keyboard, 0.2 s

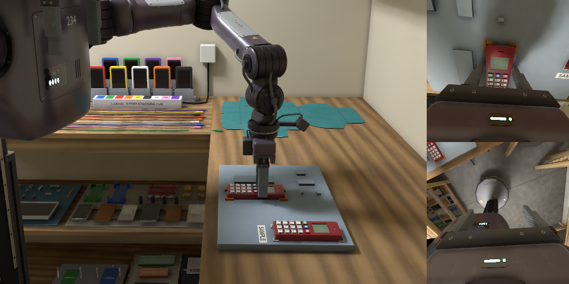R -222 129 889, 0 100 0, -29 0 -96, 110. L 111 491 1150, 0 100 0, -2 0 -100, 66. Base. Camera 530, 0 32 95, 100 0 0

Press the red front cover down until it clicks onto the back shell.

L> f1 x11
